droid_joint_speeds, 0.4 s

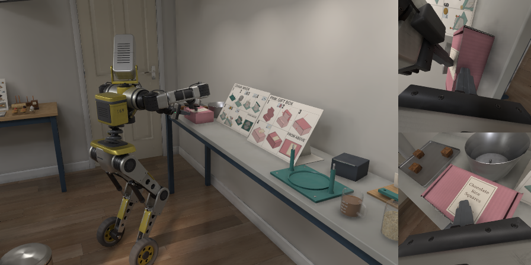R joints 100 31 -108 98 51 -47 68, 593 -56 89, 70 27 -66, 36 -93 0, 0. L joints 91 24 -120 107 -11 -51 26, 541 -28 58, 82 -50 -27, -25 11 -96, 0. Torso joints 324. Base. Camera -1074 -1563 632, 71 63 -31, 66 -75 -1

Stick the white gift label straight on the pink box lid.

[-0.01, 0.01, 0.03, 0.20, -0.11, -0.14, 0.17, 1.00, 0.00, 0.00, 0.00, 0.00, 0.00, 0.00, 0.00, 1.00, 0.000, 0.000, 0.000, 0.000]
